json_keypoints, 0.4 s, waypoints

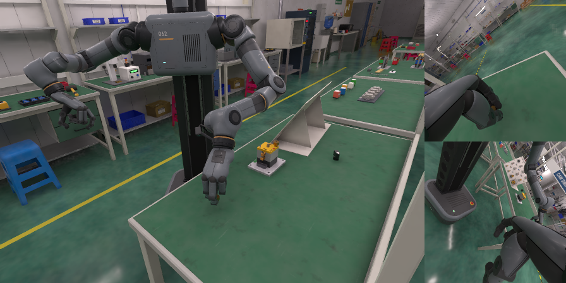R 400 -367 834, 24 -11 -96, -16 98 -15, 36, tips 17 10 114, 27 82 115, 6 44 74, -13 40 67. L 642 163 728, 7 -1 -100, -98 20 -7, 6, tips 17 -34 123, 24 -51 123, 6 -61 125, -13 -42 58. Base. Camera 1150 225 1163, -88 -10 -46, -9 100 -5
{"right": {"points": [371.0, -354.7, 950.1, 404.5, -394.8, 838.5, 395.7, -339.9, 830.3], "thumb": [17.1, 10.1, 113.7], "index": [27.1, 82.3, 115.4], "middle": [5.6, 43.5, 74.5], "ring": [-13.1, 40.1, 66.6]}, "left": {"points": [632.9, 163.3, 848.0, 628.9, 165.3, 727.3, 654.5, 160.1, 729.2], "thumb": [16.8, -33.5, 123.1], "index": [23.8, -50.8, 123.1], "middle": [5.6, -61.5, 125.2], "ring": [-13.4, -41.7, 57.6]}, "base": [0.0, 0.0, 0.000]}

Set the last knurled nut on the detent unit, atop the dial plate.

{"right": {"points": [370.2, -353.9, 950.9, 403.9, -394.0, 839.3, 395.1, -339.4, 831.1], "thumb": [17.2, 10.6, 113.9], "index": [26.9, 82.0, 115.1], "middle": [5.6, 43.5, 74.6], "ring": [-13.1, 40.1, 66.7]}, "left": {"points": [494.2, 242.6, 890.5, 506.7, 245.3, 770.8, 526.0, 241.4, 774.4], "thumb": [16.7, -45.5, 120.1], "index": [23.8, -48.8, 123.1], "middle": [5.6, -50.9, 120.8], "ring": [-13.4, -42.3, 56.3]}}
